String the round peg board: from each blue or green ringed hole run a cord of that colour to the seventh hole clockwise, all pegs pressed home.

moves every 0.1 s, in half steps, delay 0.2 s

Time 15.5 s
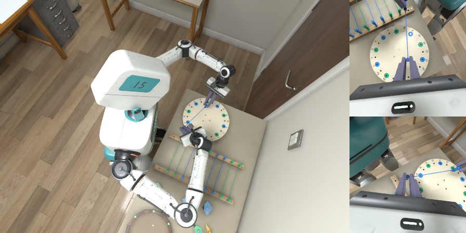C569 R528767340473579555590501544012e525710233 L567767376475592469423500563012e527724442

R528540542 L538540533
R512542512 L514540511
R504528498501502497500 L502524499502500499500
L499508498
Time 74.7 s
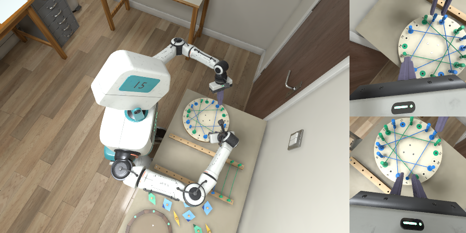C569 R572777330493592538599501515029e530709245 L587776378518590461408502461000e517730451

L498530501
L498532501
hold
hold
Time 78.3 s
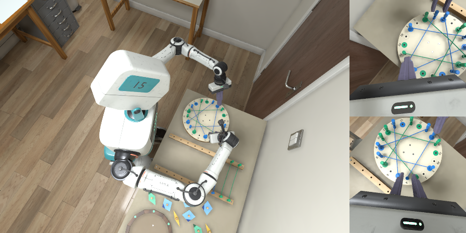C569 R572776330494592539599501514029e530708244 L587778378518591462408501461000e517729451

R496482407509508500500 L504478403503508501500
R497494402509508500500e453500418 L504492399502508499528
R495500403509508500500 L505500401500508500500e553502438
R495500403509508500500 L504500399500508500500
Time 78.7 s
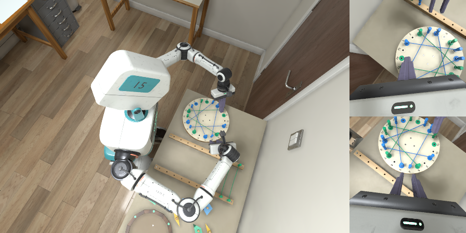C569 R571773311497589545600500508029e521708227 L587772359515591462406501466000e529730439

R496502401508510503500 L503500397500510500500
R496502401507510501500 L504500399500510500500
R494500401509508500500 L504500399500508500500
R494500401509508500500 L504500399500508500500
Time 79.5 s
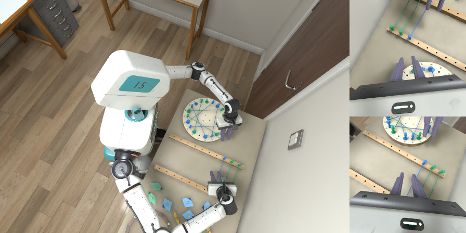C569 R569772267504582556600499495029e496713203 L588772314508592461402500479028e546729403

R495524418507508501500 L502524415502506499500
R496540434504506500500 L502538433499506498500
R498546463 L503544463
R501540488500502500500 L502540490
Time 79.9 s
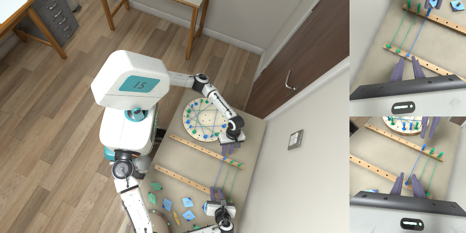C569 R568777249507579561599500489029e489717200 L589777295505592462401500486028e547728385

R501524502 L500524500500500500500
hold
hold
hold
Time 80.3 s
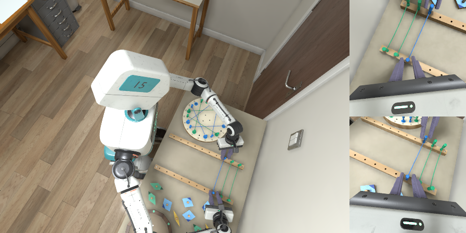C569 R568783248507579561599500488029e489718200 L589783294505592461401500486028e546731383

hold
hold
hold
R497498499
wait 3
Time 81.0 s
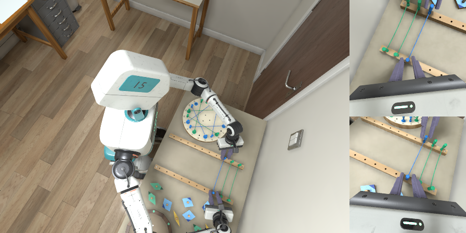C569 R568783247507579561599500488029e489718199 L589783294505592461401500486028e546731383

hold
hold
hold
R500500500500500500471 L500500500500500500472
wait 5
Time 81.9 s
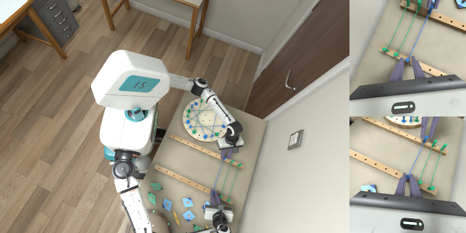C569 R568782247507579561599500488012e489718200 L589783294505592461401500486013e546731383

R500488500 L500488500
R500466500 L500466500
R503444507 L496444511
R507434521 L490434527
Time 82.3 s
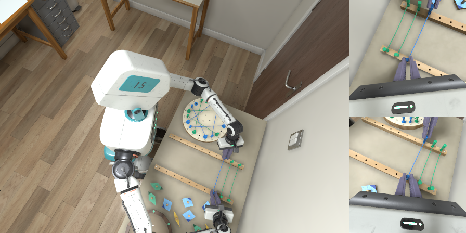C569 R568779247507579561599500488012e488717199 L589779294505592461401500486013e547729383

R514444544 L481444553
R521468565e529484515 L471468580e498494587
R527488578e538488520 L466488593
R528496584 L463498596
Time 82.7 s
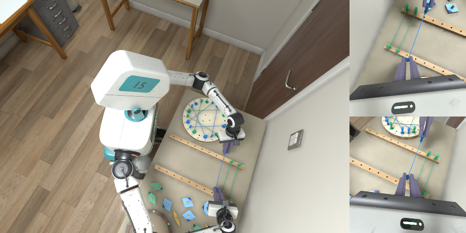C569 R571768256507579561599500488012e492713201 L585768305506592461401501485013e547726396

R527500587 L459502596
R529500590 L459504596
R531500596 L459502596
R530500598 L460502594
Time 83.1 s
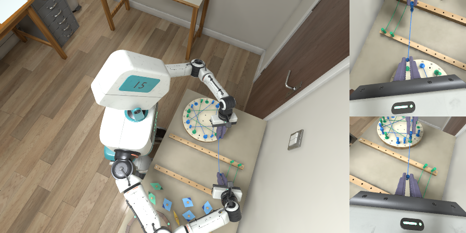C569 R577768276507579561599500489012e502713207 L577767326506592461401501485013e542729417

R529500597 L460502589
R528500597 L460502585
R527500600 L462502579
R527500600 L465500576
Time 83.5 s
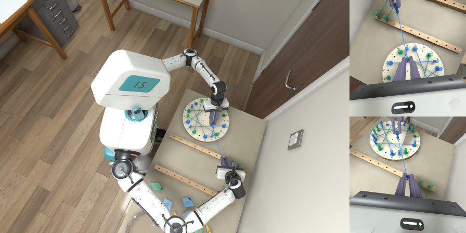C569 R584768297507579561599500489012e515712218 L568767346506592461401500485013e532730436

R526498598 L466502573
R524498599 L467500571
R522500600 L468500568
R522500600 L469502565
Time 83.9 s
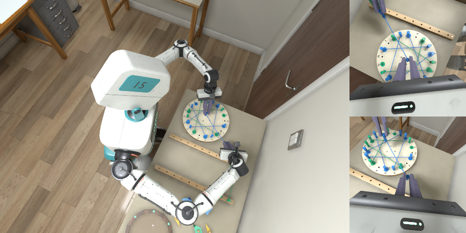C569 R589768320507579561599501489012e525712233 L560767363506592461401500486013e518728450

R520500601 L472502564
R519504602 L473504561
R518514595 L475512556
R515526585 L478526548
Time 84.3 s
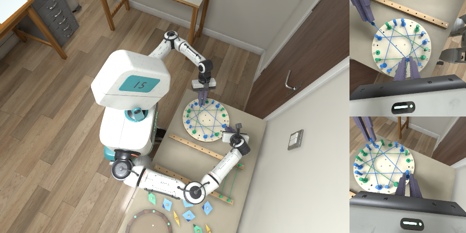C569 R594768342506579561599501489012e533712252 L554768377506592461401500486013e504723460

R511536561 L485536534
R504542527 L493542514
R502532504 L499532503
L500514500
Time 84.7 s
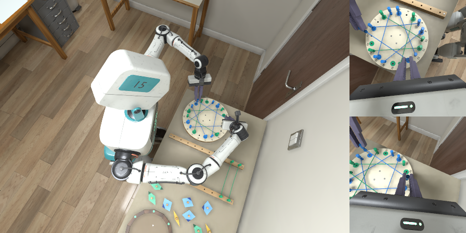C569 R596775356507579561599500488012e534716266 L551775384505592461401500486013e495720464

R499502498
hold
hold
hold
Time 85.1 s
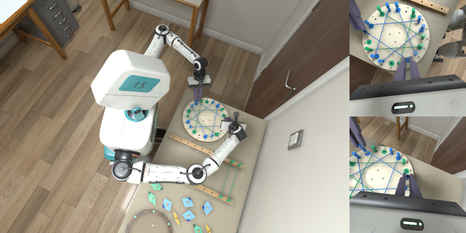C569 R596777356507579561599500488012e534717265 L551777384506592461401500486013e494720464

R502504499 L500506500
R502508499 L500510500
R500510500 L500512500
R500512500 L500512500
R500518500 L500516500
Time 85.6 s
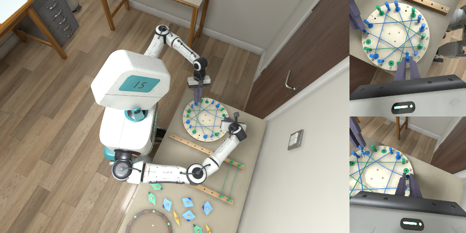C569 R596778355507579561599500488012e534718266 L551778384505592462401500486013e494720464

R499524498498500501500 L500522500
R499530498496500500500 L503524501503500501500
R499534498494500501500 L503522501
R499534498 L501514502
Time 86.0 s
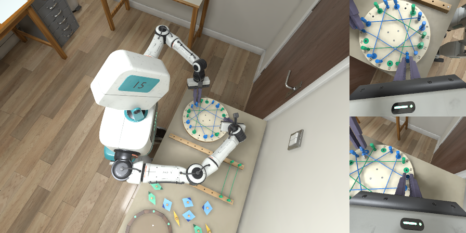C569 R596780355507579561599500488013e534719266 L550782384505592462401500486013e495721464

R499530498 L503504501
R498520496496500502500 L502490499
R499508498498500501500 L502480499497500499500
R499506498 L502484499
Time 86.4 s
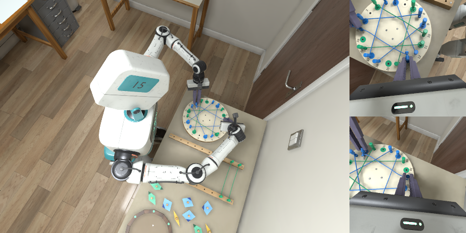C569 R596781356508579561599500488013e534720266 L550784384505593463401500486013e495721463

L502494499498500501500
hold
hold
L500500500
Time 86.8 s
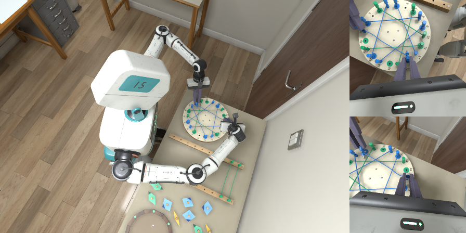C569 R596781356508579561599500488013e534720266 L551782384505592461401500486013e494721464

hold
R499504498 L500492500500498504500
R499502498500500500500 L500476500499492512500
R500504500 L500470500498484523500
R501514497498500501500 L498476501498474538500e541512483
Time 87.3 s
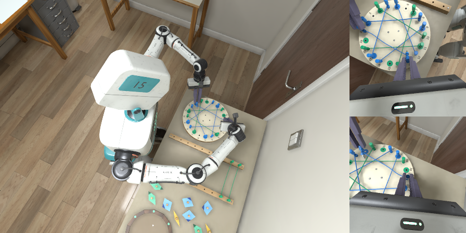C569 R596781356508579561599500488013e534720265 L551779384503592461402496483013e495721463

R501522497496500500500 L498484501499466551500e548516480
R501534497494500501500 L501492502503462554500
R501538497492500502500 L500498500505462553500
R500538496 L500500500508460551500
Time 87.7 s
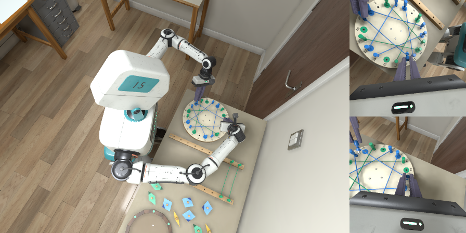C569 R596781356508578561599499488013e534720266 L550775384481589459416463461013e505724459

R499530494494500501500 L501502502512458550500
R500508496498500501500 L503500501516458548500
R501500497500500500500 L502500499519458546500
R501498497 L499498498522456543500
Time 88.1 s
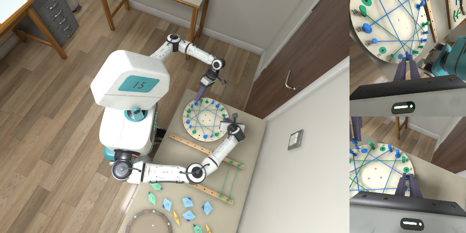C569 R596782356508579561599499488013e534720266 L550775385461581457451442435013e513728454

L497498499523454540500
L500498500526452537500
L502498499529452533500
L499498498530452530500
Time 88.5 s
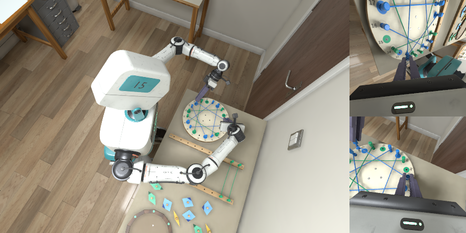C569 R596782356508579561599500488013e534720266 L550774384452575455496447415013e517729451

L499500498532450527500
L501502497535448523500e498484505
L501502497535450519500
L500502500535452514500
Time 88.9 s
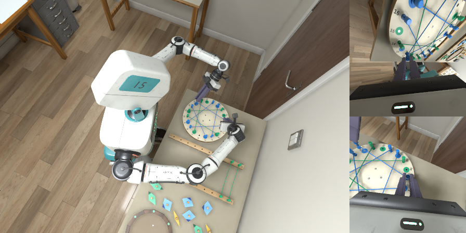C569 R596782356508579561599500488013e534720266 L550774384453576456539473412013e517727451

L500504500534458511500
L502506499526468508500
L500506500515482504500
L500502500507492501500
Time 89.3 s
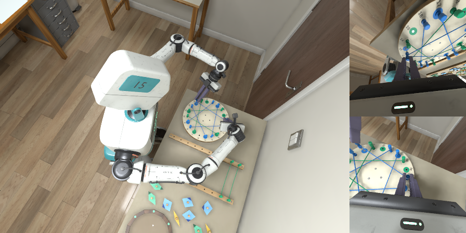C569 R596782356508579561599499488013e534720266 L550775384459583461566497425013e516724453

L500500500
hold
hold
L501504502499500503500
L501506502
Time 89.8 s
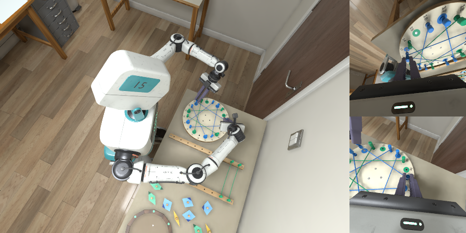C569 R596782356508579561599499488013e534720266 L550776384460584462569500427013e516724453

L500506500
L500506500
L500508500
L500508500
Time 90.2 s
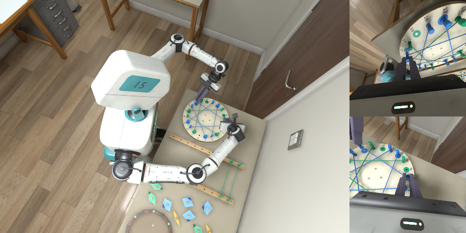C569 R596782356508579561599499488013e534720266 L550777384459583462569500427013e516725452

L500510500
L500510500
L500514500
L500520500502500499500
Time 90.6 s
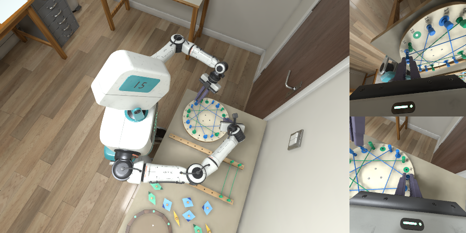C569 R596782356508579561599499488013e534720266 L550778384459583462569500427013e516725452

L500526500503500497500
L501532502505500496500
L499528503
L501520502
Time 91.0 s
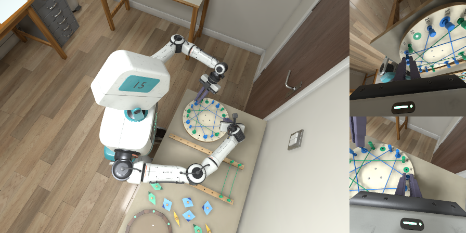C569 R596782356508579561599499488013e534720266 L550780384460584462568500427013e516726452

L499512503503500501500
L498502501501500502500
L498500501
R501498497
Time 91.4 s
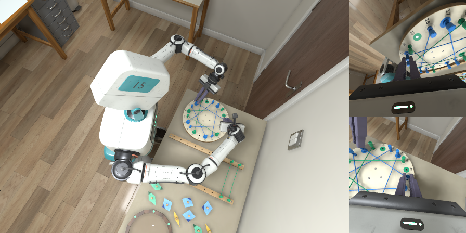C569 R596782356508579561599499488013e534720266 L550781384460583462568500427013e516726452

hold
hold
R501498497500500500516 L498498501500500500516
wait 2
L500498500501500502500
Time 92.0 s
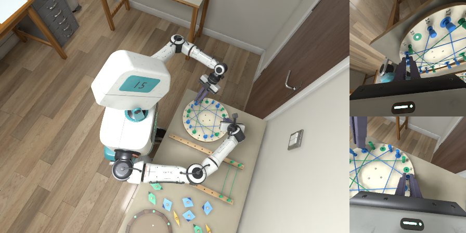C569 R596782356507578562599500488013e534721266 L550781384460583462568500427013e515726452

L502500499
hold
R498488501 L500492500
R499464498 L501474497
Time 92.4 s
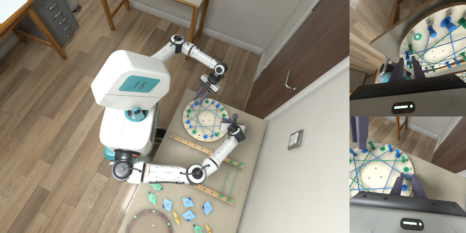C569 R596782355508579561599500488029e534720266 L550780384459583462568500427029e516726452

R497454479498502501500 L509464482499508494500
R493464452496504502500 L521468459498518486500
R490478432496504502500e493470437 L529478444499526478500e542492467
R490488425496504502500 L533488438498528477500
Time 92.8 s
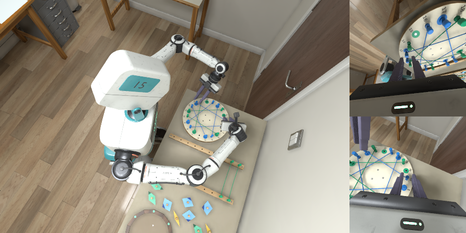C569 R596774352508579560599500487029e534715260 L552775381461584464565498424029e519725450

R488496426495504503500 L533496438499528478500
R489500428495504503500 L533500438499528478500
R488502426495504503500 L533500438498528477500
R488500426495504503500 L533500438498526477500
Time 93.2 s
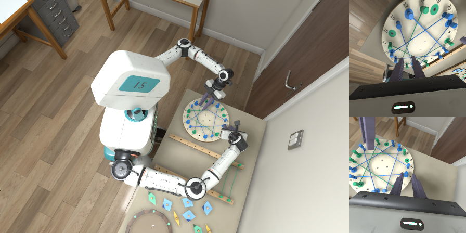C569 R593772336509581557599500484029e531711246 L559773368468590470546488412029e530724440

R490500425496504500500 L533500438498526477500
R490500425496504500500 L533500438498528477500
R488500426495506503500 L533500438498528477500
R488500426495506503500 L534500440498528477500
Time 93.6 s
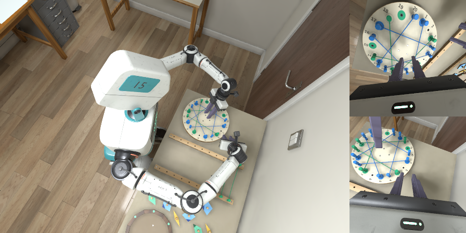C569 R591772320511583554598500480029e525709233 L566773354478594475524480405029e538724429

R490500425495504503500 L534500440498526477500e522490457
R490502425495504503500 L533500438498526477500e521488455
R489502428495504503500 L533500438498528477500
R489500428495504503500 L533500438498528477500
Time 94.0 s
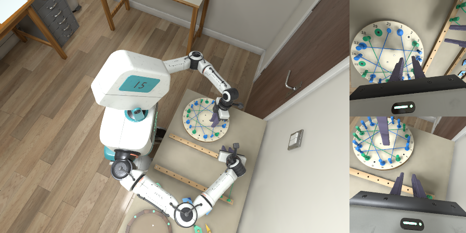C569 R588772303512586550597500476029e519707224 L573773340490597477500477403029e543722418

R488500426495504503500 L533500438496528478500
R490500425496504500500 L533500438498526477500
R490500425496504500500 L533500438498526477500
R488500426495506503500 L533500438498528477500
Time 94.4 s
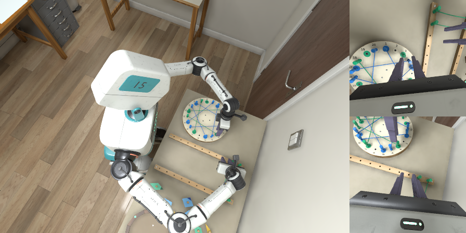C569 R586772287513587547596501473029e512707215 L580773327501597476475477406029e546722407

R489500428495506503500 L533500438498528477500
R490502427495504503500 L533500438498528477500
R490502425495504503500 L533500438498528477500
R488500426495504503500 L533500438496526478500e504492461
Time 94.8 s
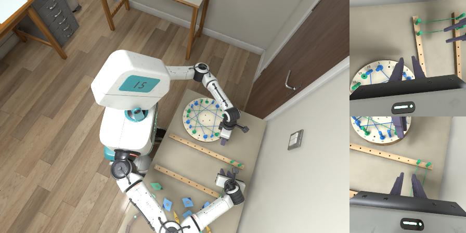C569 R583772271514589543595500469029e505707209 L588773313513596474452483414029e548721396

R488502426494504501500 L533500438496526478500
R490504425494506501500 L533502438498528477500
R490514430496506502500e477500484 L529514440498526477500
R491532438496504502500e482502489 L527532448497524479500
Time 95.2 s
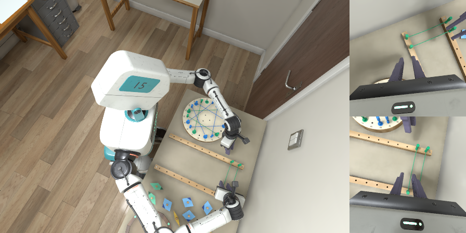C569 R580773254514591539594500466029e498708205 L595773299523592468432492427029e548720387

R492542455496502502500e490510493 L521542464498516486500
R498542481 L509546482499508494500
R500532496 L503530497
R500516500 L500514500
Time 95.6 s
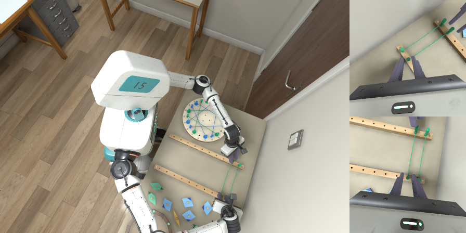C569 R579780242514592537593500463029e496709203 L600780289529589464421500438029e547725381

hold
L498500501
hold
hold
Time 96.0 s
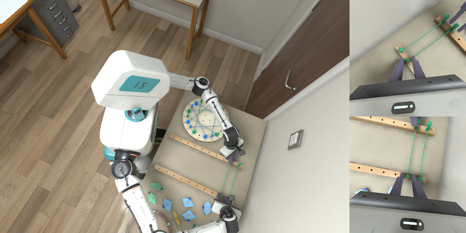C569 R579783242514592536593500463029e496710203 L600783289529588463421500438029e547726381

hold
R500500500500500500471 L500500500500498500471
hold
L500500500500500500500
hold
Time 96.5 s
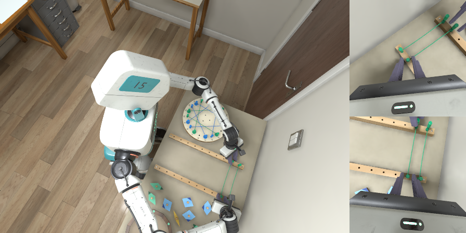C569 R579783242514592536593500463029e496710203 L600783289529588463422500438029e547726381

hold
hold
hold
hold
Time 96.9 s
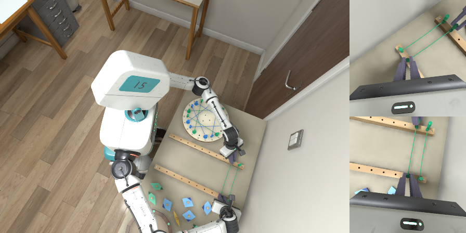C569 R579783242514592536593500463013e496710203 L600783289529588463422500438012e547726381

R500488500 L500488500
R500466500 L500466500
R496446511500498500500 L500444509
R491434528500494500500 L499434522500498500500
R485442553500486500500 L499444545500496500500
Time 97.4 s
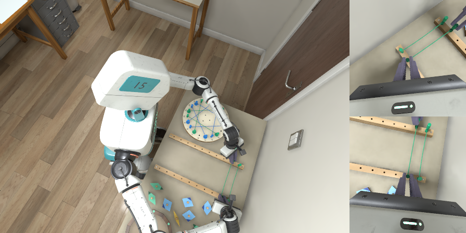C569 R579778242514592536593500463013e495708203 L600778289529588463422500438013e548723382

R477466579500480500500 L496468568500494500500
R473488594500476500500 L496488581500492500500e499494578
R473496599500474500500 L495498584501492502500e493494580
R472500597501474502500 L495500584501492502500
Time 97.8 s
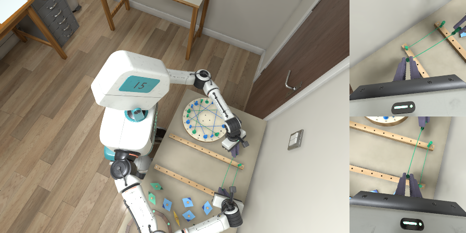C569 R575768256510592537597500474013e498705205 L600768301531588464424501435013e548719395

R470500598501476502500 L495502584501492502500
R470500598502476499500 L495502584501492502500
R470500598502474499500e537492531 L494500582500492500500
R473500599501474502500e544488542 L494500582500490500500
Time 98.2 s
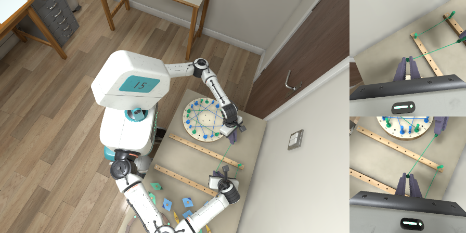C569 R568768278503592538600500493013e505703210 L599768320533588466428500430013e545720412

R473500599500476500500 L494502582501490502500
R472500597500476500500 L496502581501492502500
R472500597502476499500 L496500581500492500500
R474500596502476499500 L496500581500492500500
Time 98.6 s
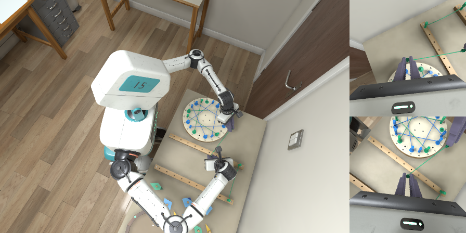C569 R562768299495592538599500513013e515701220 L597768338535588469434500425013e539721427

R474502596500476500500 L495504579501492502500
R473512590501476502500 L495514575501492502500e463496548
R475528580503480501500 L495528566500494500500
R484538556502486499500 L497538546500496500500
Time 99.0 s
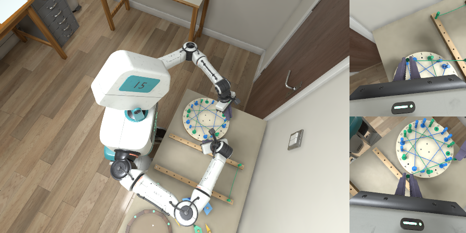C569 R556768321488592536595500531013e525702235 L596769356537588471438500421013e530721439

R493542523 L499542521
R500530504 L500530504
R501514497 L500514500
hold
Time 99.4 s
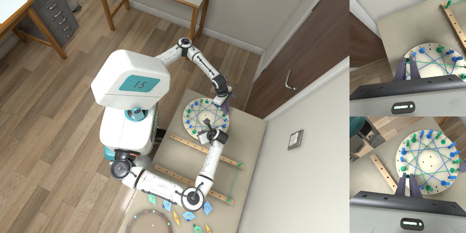C569 R553776331484592536592500539013e528706241 L596777364537588472440500420013e526723444

hold
hold
R499504498 L502504499
R497510499501500497500 L502508499
R500514500 L502512499
